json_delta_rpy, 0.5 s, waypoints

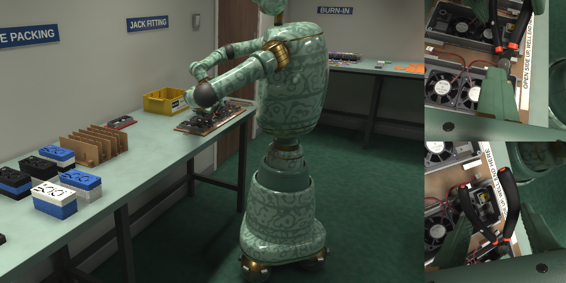R 360 -53 75, -53 10 -84, -80 29 53, 56. L 380 28 51, -19 -74 -65, -96 26 -2, 0. Base. Camera -22 1648 607, 22 -90 -38, -97 -24 0

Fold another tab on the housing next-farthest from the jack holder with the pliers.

{"right": {"position": {"x": -2.1, "y": -0.8, "z": -0.1}, "rotation": {"roll": 0.4, "pitch": -0.1, "yaw": 0.0}, "grip": 0.43}, "left": {"position": {"x": -2.4, "y": 0.5, "z": -1.5}, "rotation": {"roll": 0.1, "pitch": 0.1, "yaw": -0.1}, "grip": 0.05}, "base": {"forward": -0.2, "left": -0.1, "turn_left": 0.0}}
